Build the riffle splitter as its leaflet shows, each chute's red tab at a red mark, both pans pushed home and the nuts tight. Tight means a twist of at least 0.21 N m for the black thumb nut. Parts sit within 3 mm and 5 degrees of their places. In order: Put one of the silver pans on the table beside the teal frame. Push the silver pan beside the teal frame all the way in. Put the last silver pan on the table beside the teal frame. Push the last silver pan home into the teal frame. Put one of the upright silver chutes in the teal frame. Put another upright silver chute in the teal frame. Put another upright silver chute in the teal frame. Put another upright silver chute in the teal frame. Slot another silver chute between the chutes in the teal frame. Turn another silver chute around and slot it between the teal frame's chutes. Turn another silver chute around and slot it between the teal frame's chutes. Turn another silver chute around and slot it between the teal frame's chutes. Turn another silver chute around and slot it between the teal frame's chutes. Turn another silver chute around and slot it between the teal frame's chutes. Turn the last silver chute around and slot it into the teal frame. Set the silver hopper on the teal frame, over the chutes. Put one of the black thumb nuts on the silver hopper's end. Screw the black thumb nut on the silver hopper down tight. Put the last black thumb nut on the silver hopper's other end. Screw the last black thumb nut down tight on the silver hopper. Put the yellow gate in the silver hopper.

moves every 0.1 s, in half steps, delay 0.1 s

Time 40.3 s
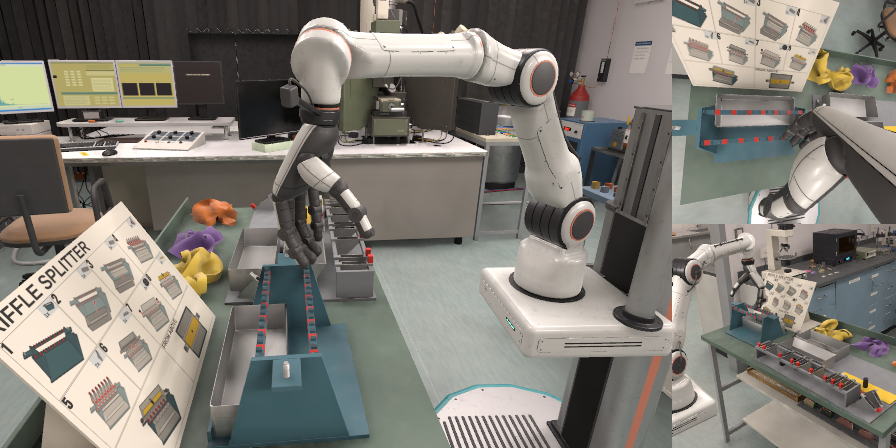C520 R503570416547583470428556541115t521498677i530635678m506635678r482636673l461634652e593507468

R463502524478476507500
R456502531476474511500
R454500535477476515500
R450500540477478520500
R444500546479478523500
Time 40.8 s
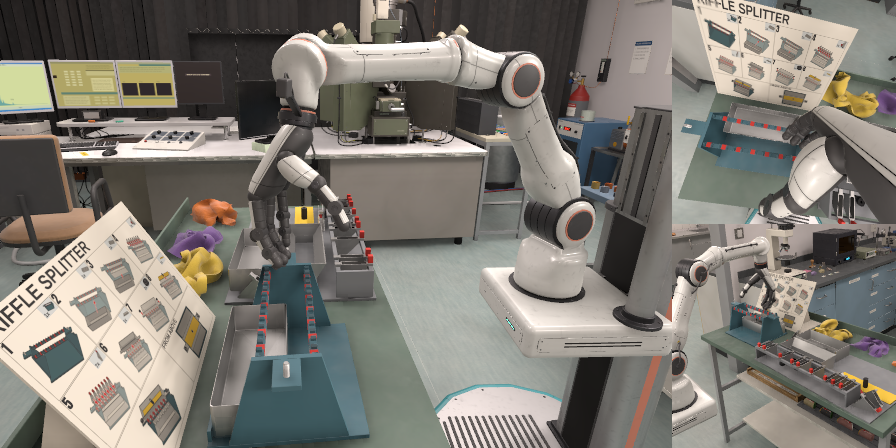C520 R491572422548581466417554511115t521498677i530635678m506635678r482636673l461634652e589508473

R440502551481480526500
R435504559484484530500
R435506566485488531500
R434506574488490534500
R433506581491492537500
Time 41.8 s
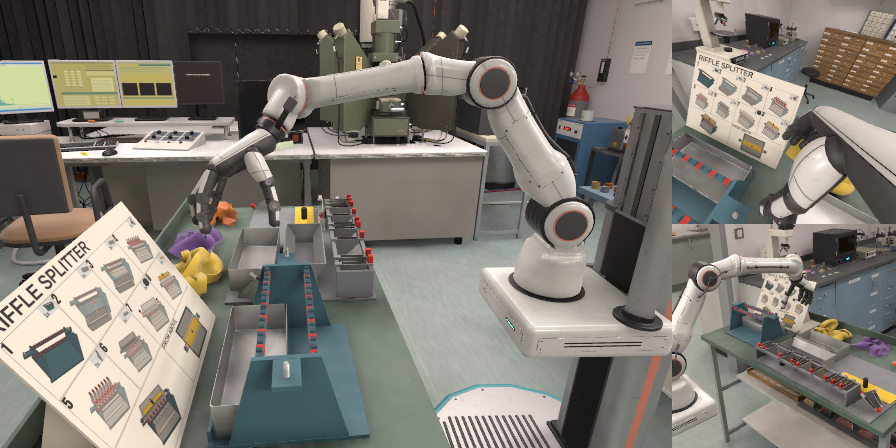C520 R455577460508592461402502483115t521498677i530635678m506635678r482636673l461634652e585510488

R458516597509506528500
R462518599512508526500
R467518600514508525500
R471520602514508522500
R474522600514510522500
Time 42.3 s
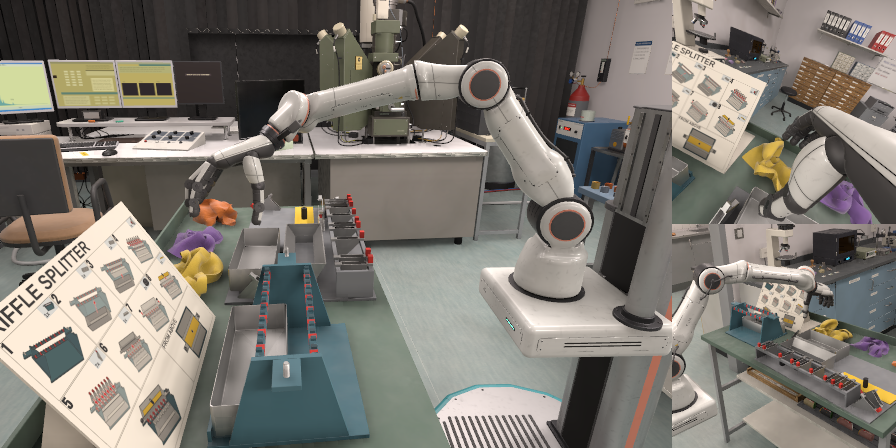C520 R443582487484594470403480486115t521498677i530635678m506635678r482636673l461634652e584511495

R480528601515510519500
R485532602517512515500
R489536600518512512500
R491536596517512511500
R495538596517512511500
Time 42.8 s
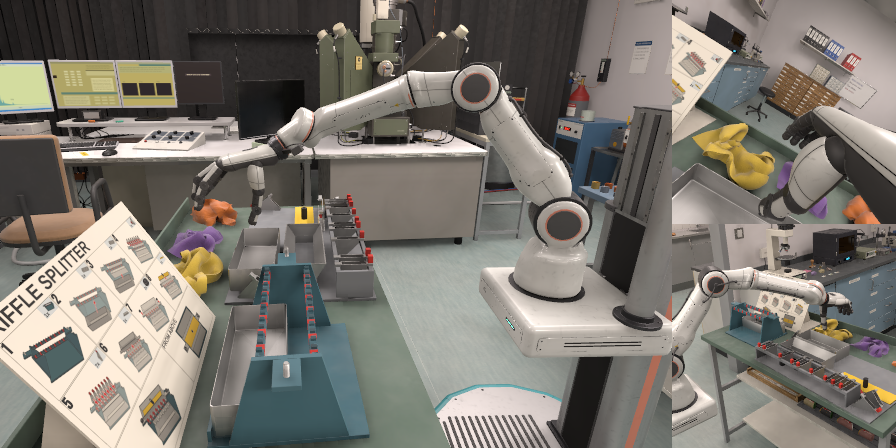C520 R437590515469594486406467491115t521498677i530635678m506635678r482636673l461634652e583513502

R498536585514510510500
R497528566513508508500
R498524544509506506500
R500516519505504504500
R502506506
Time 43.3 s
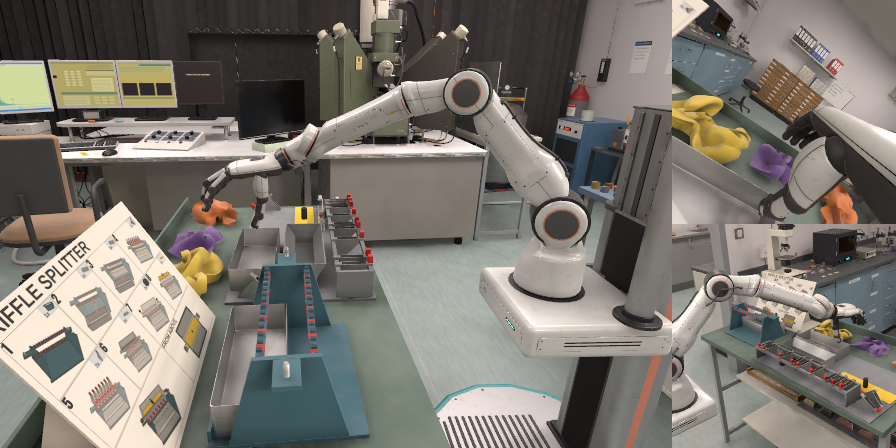C520 R435599534462592498408462494115t521498677i530635678m506635678r482636673l461634652e581516507

R502498499
hold
hold
hold
R503498498
R504498495
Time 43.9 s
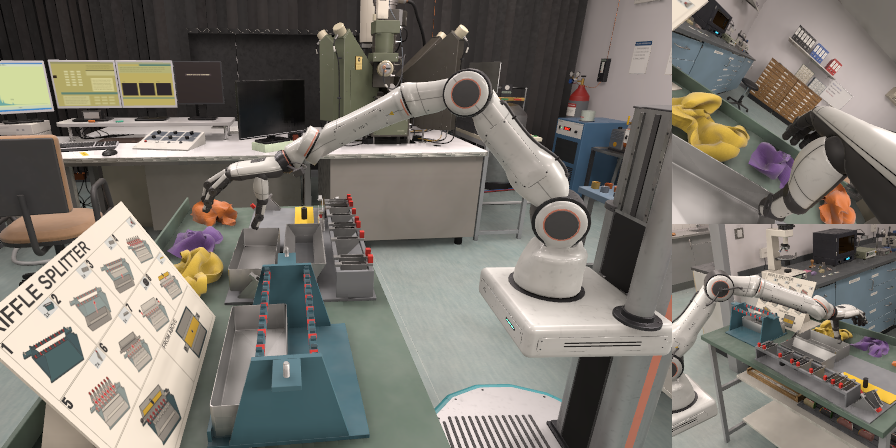C520 R435599534461592499408461495115t521498677i530635678m506635678r482636673l461634652e581516507

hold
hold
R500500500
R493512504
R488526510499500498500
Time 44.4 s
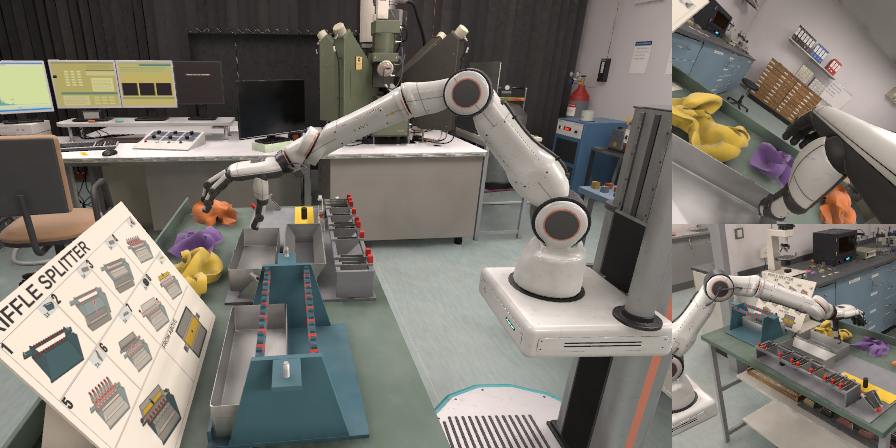C520 R435600534461592499408461495115t521498677i530635678m506635678r482636673l461634652e581516507

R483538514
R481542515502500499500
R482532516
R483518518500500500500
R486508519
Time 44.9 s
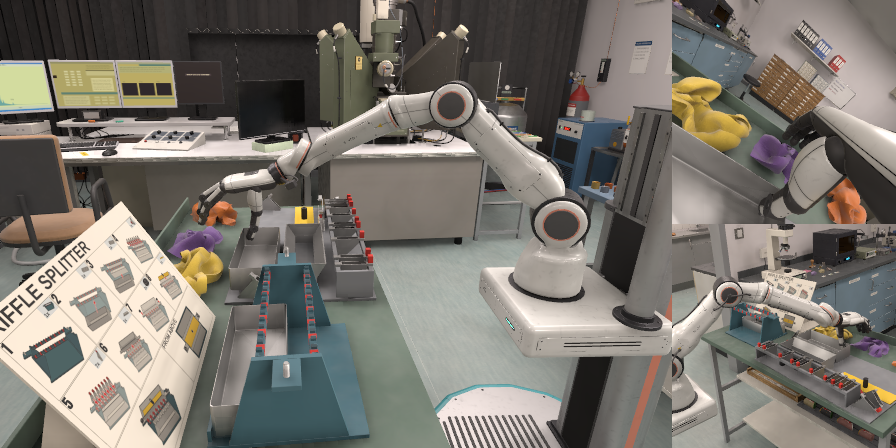C520 R430609538463593499407463494115t521498677i530635678m506635678r482636673l461634652e574522510

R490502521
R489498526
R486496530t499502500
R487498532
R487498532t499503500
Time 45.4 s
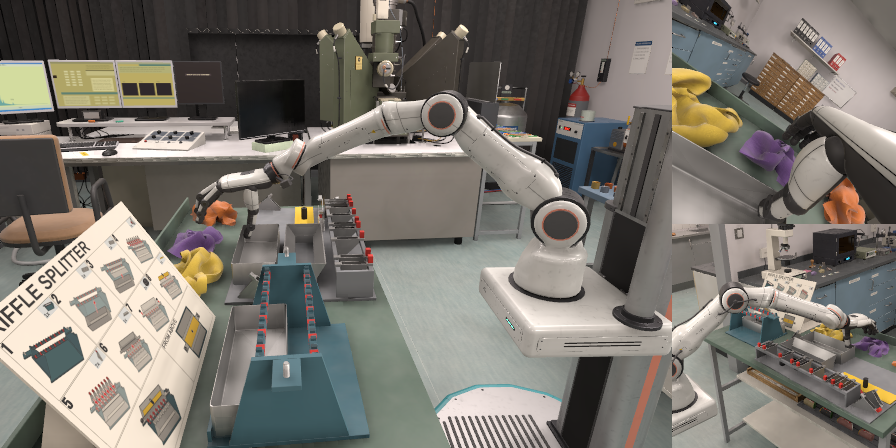C520 R426611545464593499407464494117t522497676i530635678m506635678r482636673l461634652e570528514

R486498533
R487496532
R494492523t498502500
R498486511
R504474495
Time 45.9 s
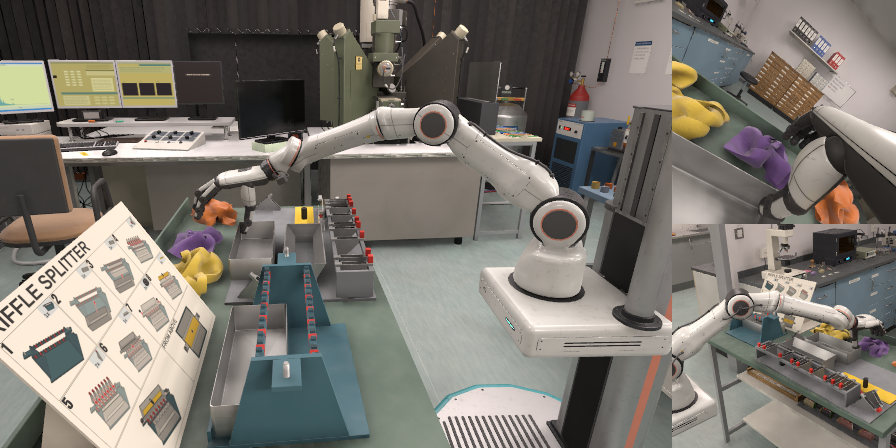C520 R423610552463593499407463494114t522499676i530635678m506635678r482636673l461634652e568534518

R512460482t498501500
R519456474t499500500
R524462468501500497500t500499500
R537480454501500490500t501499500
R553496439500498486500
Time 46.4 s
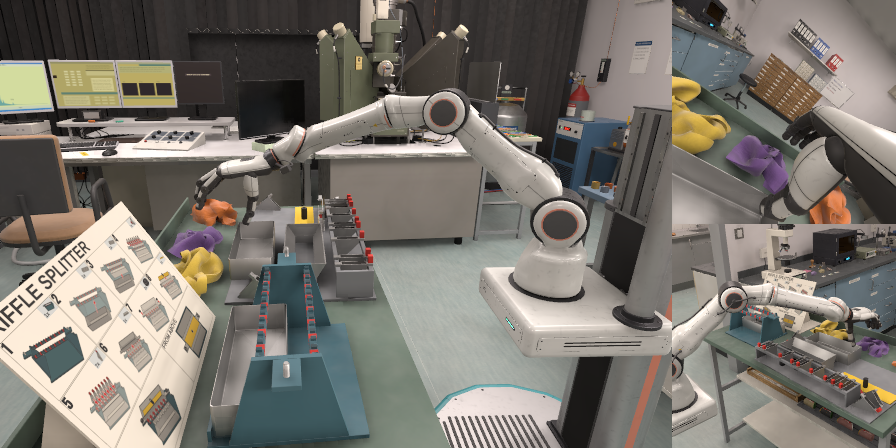C520 R427601547464593499407464495114t520499676i530635678m506635678r482636673l461634652e572527514

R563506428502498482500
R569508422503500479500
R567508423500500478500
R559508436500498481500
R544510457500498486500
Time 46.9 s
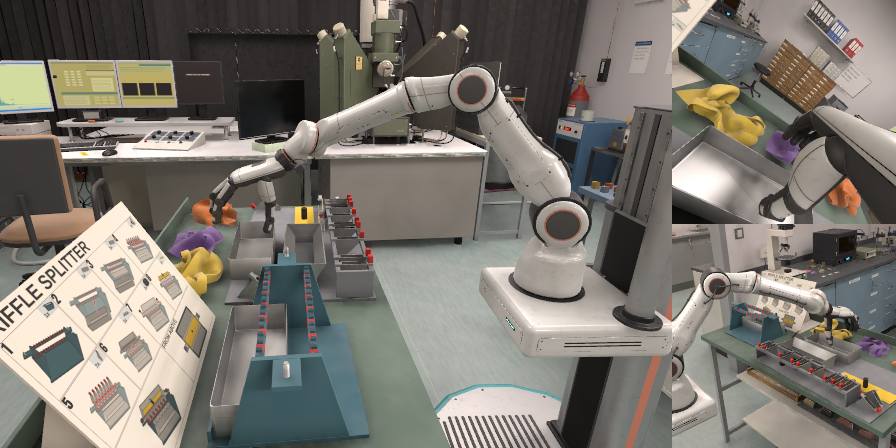C520 R444603527479598500402479495115t521499676i530635678m506635678r482636673l461634652e582514504

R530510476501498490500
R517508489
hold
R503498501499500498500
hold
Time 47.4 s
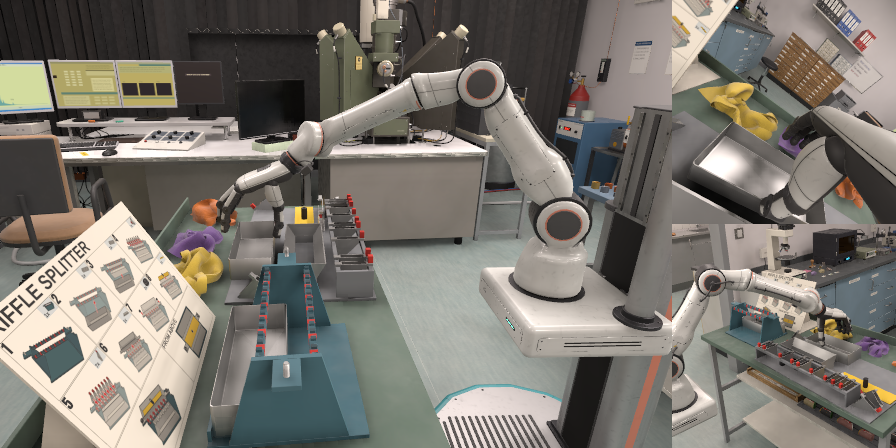C520 R450605523484599500401484494115t521499676i530635678m506635678r482636673l461634652e585511501

hold
R505508497501496502500
R508520495502494503500
R508538497
R504548500
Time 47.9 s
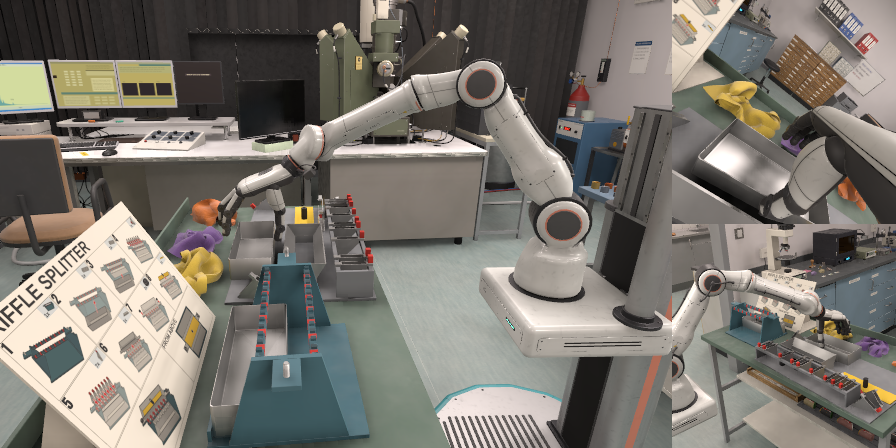C520 R451608522483599501402483491115t521499676i530635678m506635678r482636673l461634652e585511501

R503550501
R500538500t500499500
R503524501t501500500i500495500m500495500r500495500l500495502
Rt501500500
Rt501500500i500495500m500495500r500495500l500495502
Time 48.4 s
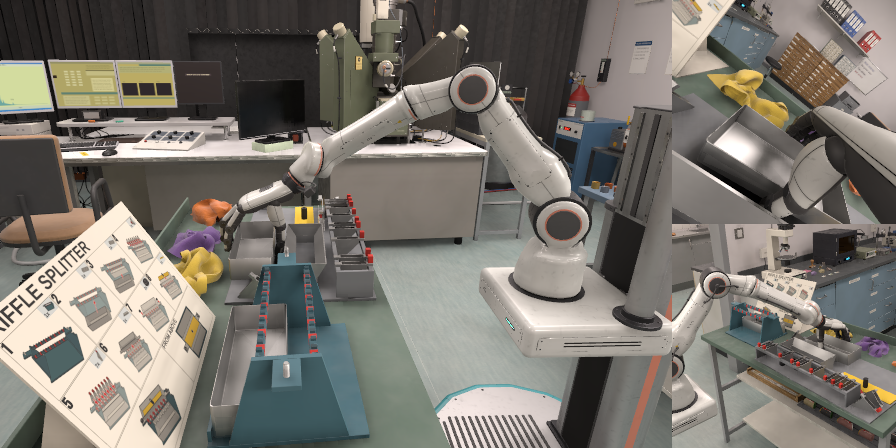C520 R451618522484599501402484491110t521500677i530631678m506632678r482633673l461631653e582513503

Rt500499500i500495500m500495500r500495500l500495501
Ri500495500m500495500r500495500l499500500
Ri500495500m500495500r500495500l500501500
Rt500501500i500499500m500500499r501500500l500497501
Rt500512501i500495501m500498500r500499500l500497501
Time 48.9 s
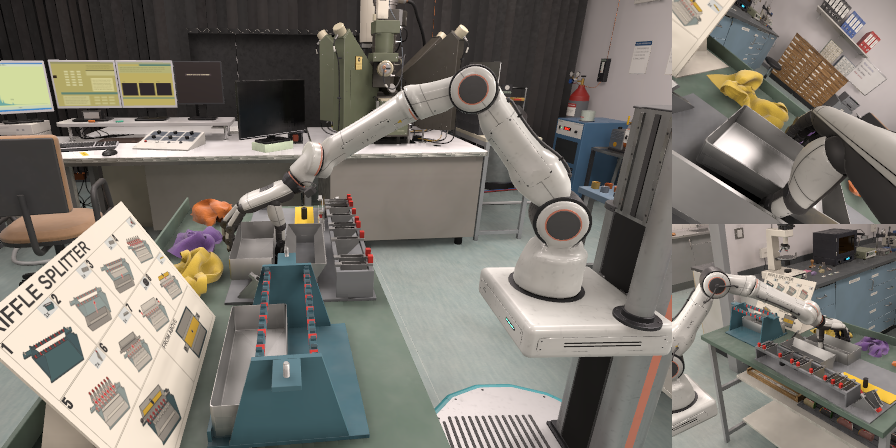C520 R451618522483599501402483491105t522499677i530625678m506626678r482626673l461630654e582513503

Rt500523501i500490501m500495500r500498500l499500500
Rt501531500i500486500m500493500r500496500l500501500
hold
R502498499i500485500m500492500l500499500
Rl500498501
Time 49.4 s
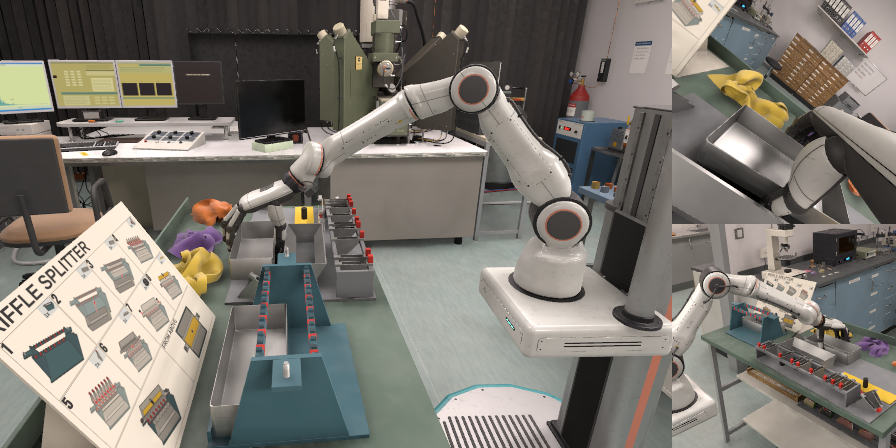C520 R451618522483599501402484491102t522502677i530625678m506626678r482627673l461629654e582513503

Rm500492499l500497501
Rl500496501
R502488499
R502470499
R502446496
R508426490t498529500r500496500
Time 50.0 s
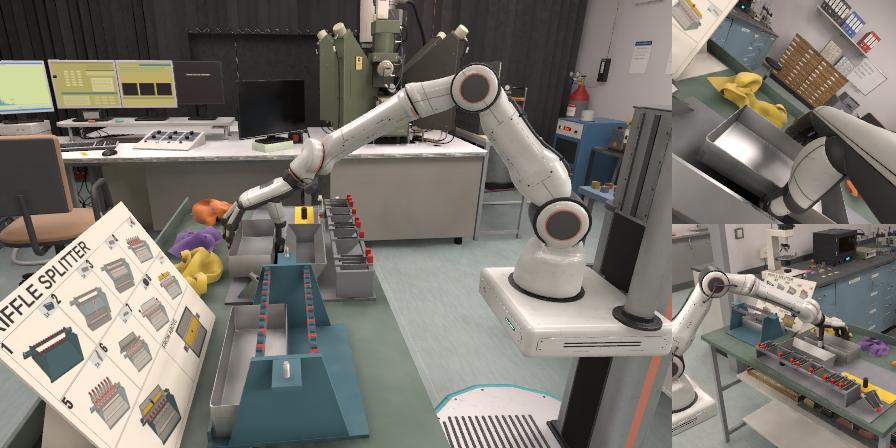C520 R451615522483599500402483491102t523502677i530624678m505625678r482626673l461627655e583513502

R518414476
R527406461
R533406448
R535410444
R540416436500498500500
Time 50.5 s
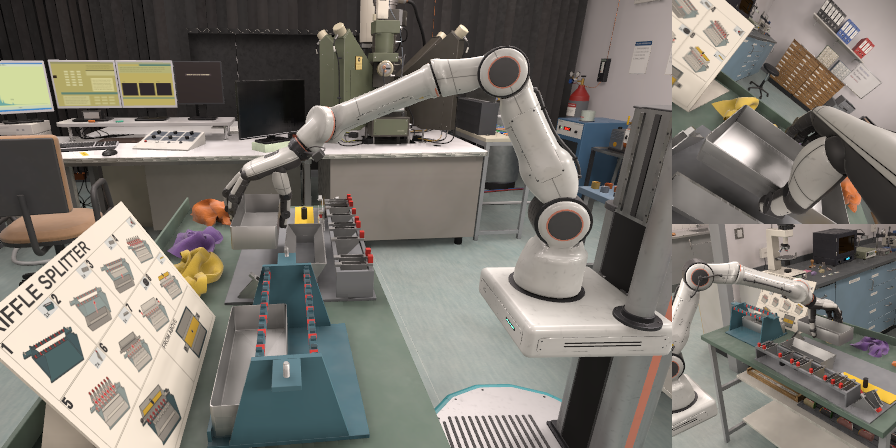C520 R457592513482598501402483491102t523501677i530624678m505625678r482625673l461626655e595504497

R547428429t497530500
R552442419
R556456414
R558470410
R557482408500500500500
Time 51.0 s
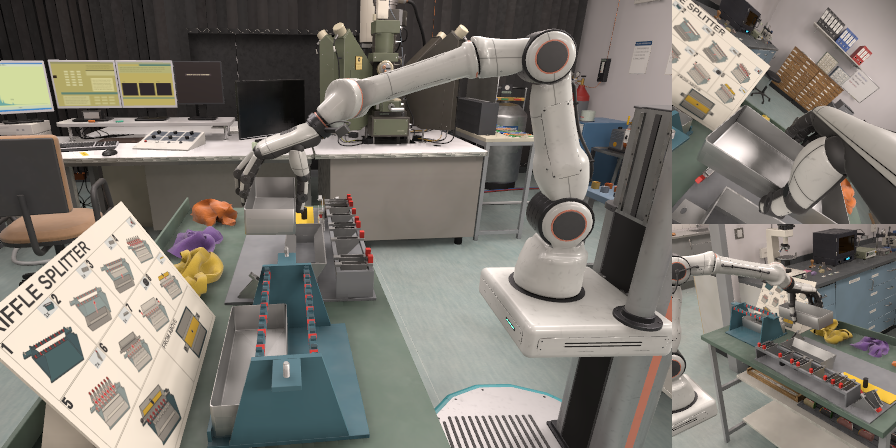C520 R470576492482598501402482491102t522501677i530624678m505625678r482625673l461627655e612497489

R559490404
R559494404
R557496408499498498500
R561498406
R561498406499498498500
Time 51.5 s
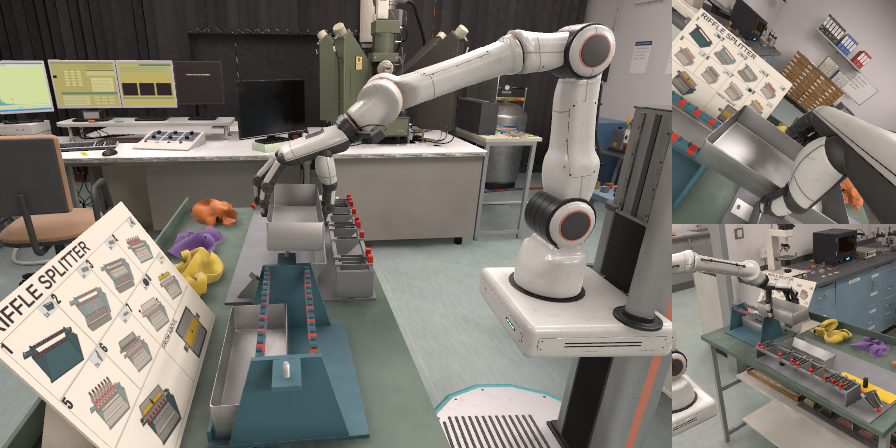C520 R485575466481598501402481491102t522501677i530624678m505625678r482625673l461627655e628494486

R561498406
R559500407
R559504407497498499500t497530500r501496500
R559512404
R557520408
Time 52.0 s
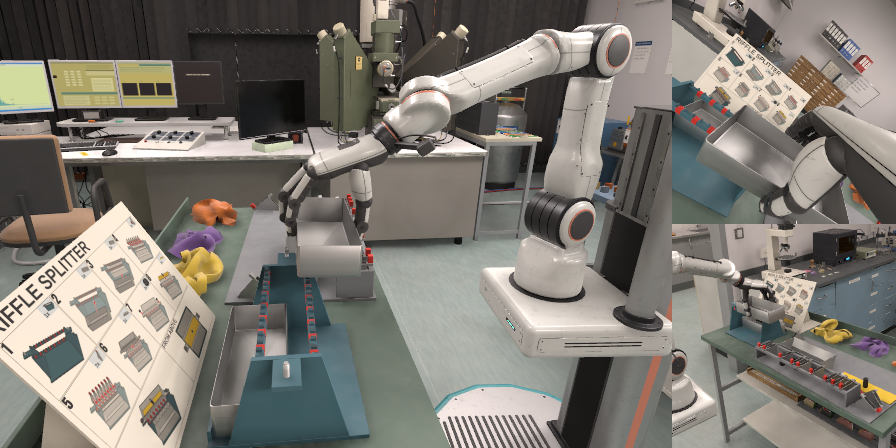C520 R500576440480598501403480491102t522501677i530624678m505625678r482625673l461627655e637494487

R554534415
R552548419499498498500
R548564426
R541576438
R538586444
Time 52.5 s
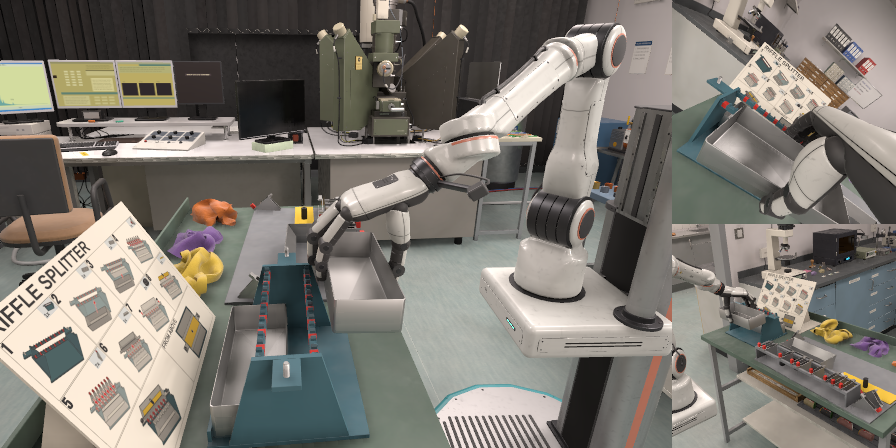C520 R514588418479598501403479490102t522501677i530624678m505625678r483625673l461627655e635494487

R536592448
R529586457
R522578467
R516564480
R507546493
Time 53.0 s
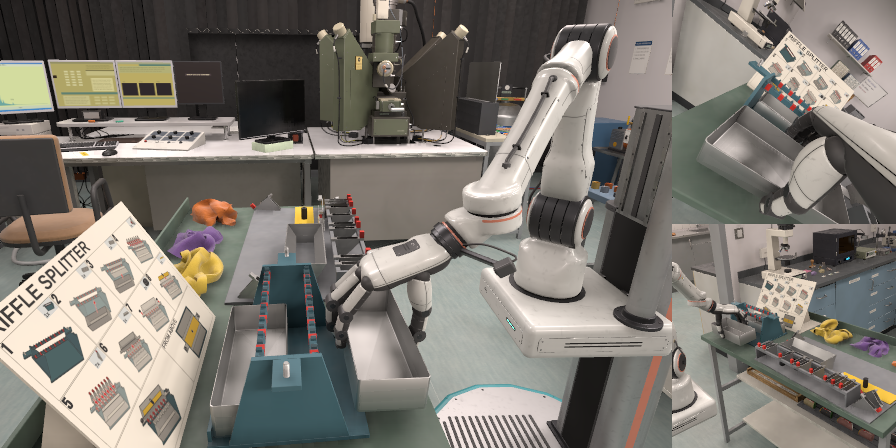C520 R521612406480598501403480490102t522501677i530624678m505625678r483625673l461627655e625495476

R503528501498500501500
hold
hold
hold
hold
hold
